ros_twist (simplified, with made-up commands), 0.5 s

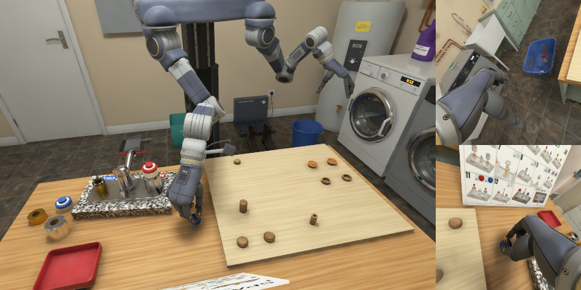R 603 -306 44, 12 10 -99, 59 -81 -1, 5, tips 15 31 124, 16 58 126, 6 44 64, -10 41 57, -21 40 52. L 348 424 169, 0 0 -100, -80 -60 0, 96, tips 15 12 123, 21 -106 124, 4 -106 125, -13 -107 122, -28 -104 102. Base. Camera 1005 -417 539, -76 34 -55, 42 91 -2

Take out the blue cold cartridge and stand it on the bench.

right_twist: {linear: {x: -0.001, y: -0.002, z: 0.000}, angular: {x: 0.40, y: -0.52, z: 0.00}}
right_gripper: {position: 0.000}
right_thumb: {thumb_x: 0.000, thumb_y: 0.000, thumb_z: 0.000}
right_index: {index_x: 0.000, index_y: 0.000, index_z: 0.000}
right_middle: {middle_x: 0.000, middle_y: 0.001, middle_z: -0.002}
right_ring: {ring_x: -0.002, ring_y: 0.001, ring_z: 0.000}
right_little: {little_x: -0.001, little_y: 0.002, little_z: -0.002}
left_twist: {linear: {x: 0.000, y: 0.000, z: 0.000}, angular: {x: 0.00, y: 0.00, z: 0.00}}
left_gripper: {position: 0.096}
left_thumb: {thumb_x: 0.000, thumb_y: 0.000, thumb_z: 0.000}
left_index: {index_x: 0.000, index_y: 0.000, index_z: 0.000}
left_middle: {middle_x: 0.000, middle_y: 0.000, middle_z: 0.000}
left_ring: {ring_x: 0.000, ring_y: 0.000, ring_z: 0.000}
left_little: {little_x: 0.000, little_y: 0.000, little_z: 0.000}
cmd_vel: {linear: {x: 0.000, y: 0.000}, angular: {z: 0.000}}
